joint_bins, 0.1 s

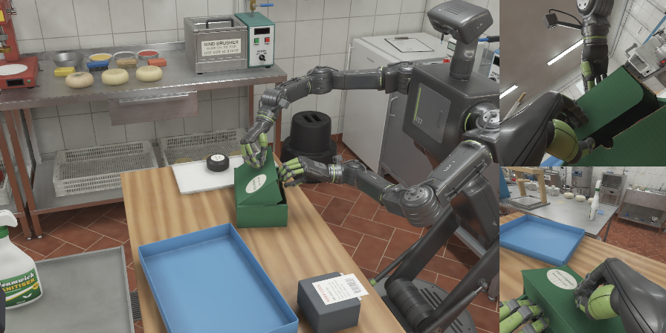R joints 80 35 -78 76 83 -48 39, 633 -85 1015, -8 49 -87, 98 17 1, 0, tips 14 43 123, 22 52 126, 5 52 125, -12 51 122, -27 53 109. L joints 62 20 -97 101 -35 -74 100, 563 -41 974, 81 -17 -56, -55 13 -83, 25, tips 15 -26 124, 21 -66 125, 4 -67 125, -13 -68 121, -28 -70 109. Torso joints 442. Base. Camera 1040 1215 1786, -24 -83 -50, -96 28 1

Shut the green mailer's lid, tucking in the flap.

128 128 128 128 128 128 128 0 128 128 128 128 128 128 128 128 128 128 128 128 128 128 128 128 128 128 128 128 128 128 69 128 128 128 128 127 128 128 128 128 128 128 128 128 128 128 128 128 128 128
